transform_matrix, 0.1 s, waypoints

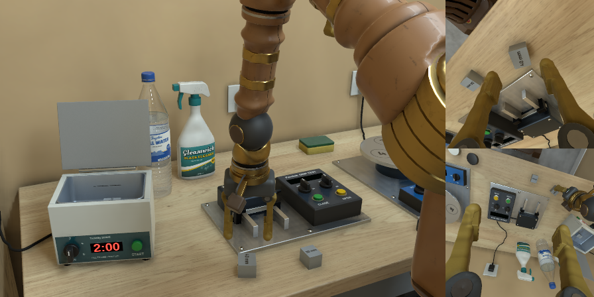R 429 45 1360, 0 0 -100, 0 100 0, 100. L 430 248 1003, 8 -4 -100, 44 90 0, 56. Camera -228 579 1483, 85 -36 -39, -39 -92 0
right matrix: -1.000 -0.001 -0.001 0.429 -0.001 1.000 -0.004 0.045 0.001 -0.004 -1.000 1.360; gripper: 0.100
left matrix: -0.892 0.444 0.082 0.430 0.442 0.896 -0.037 0.248 -0.090 0.003 -0.996 1.003; gripper: 0.056

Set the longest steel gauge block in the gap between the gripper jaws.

right matrix: -1.000 -0.001 0.000 0.429 -0.001 1.000 -0.003 0.045 0.000 -0.003 -1.000 1.361
left matrix: -0.893 0.443 0.082 0.434 0.442 0.896 -0.037 0.247 -0.090 0.003 -0.996 0.992; gripper: 0.045
